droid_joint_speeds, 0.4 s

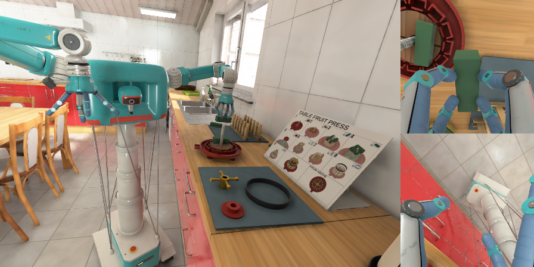R joints 101 74 -83 122 110 -84 -95, 373 -240 246, 1 1 -100, -95 31 -1, 62, tips 0 -38 123, 95 0 110, 0 38 123, -95 0 110. L joints 67 98 -65 120 -78 87 -120, 346 429 183, -7 3 -100, -92 -38 5, 38, tips 0 26 123, 26 0 122, 0 -26 122, -27 0 122. Torso joints 533. Base. Camera 1059 -322 416, -73 60 -32, 62 78 8

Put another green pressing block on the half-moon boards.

[0.01, 0.00, 0.00, 0.00, 0.01, -0.01, 0.00, 0.51, 0.000, 0.000, 0.000, 0.000, 0.000, 0.000, 0.000, 0.000, 0.000, 0.000, 0.000, 0.000, 0.55, -0.83, -0.04, -0.63, 0.01, 0.51, -0.12, 0.81, 0.000, 0.000, 0.000, 0.000, 0.000, 0.000, 0.000, 0.000, 0.000, 0.000, 0.000, 0.000, -0.004, 0.000, 0.000, 0.000]
